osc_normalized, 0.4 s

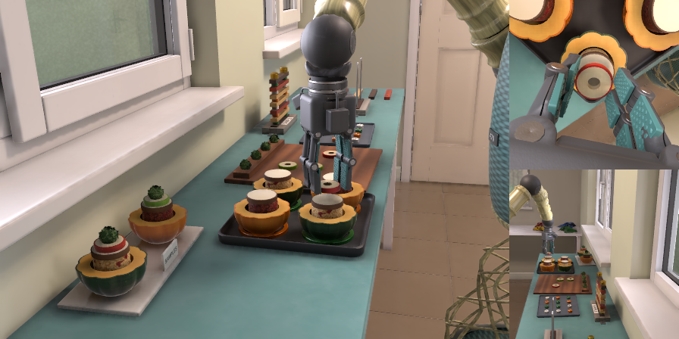R 561 295 115, 0 0 -100, -92 -39 0, 43. Camera 571 1182 431, 12 -94 -32, -99 -12 -4

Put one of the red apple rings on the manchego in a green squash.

[0.000, -0.004, -0.040, 0.006, 0.003, -0.001, 0.27]
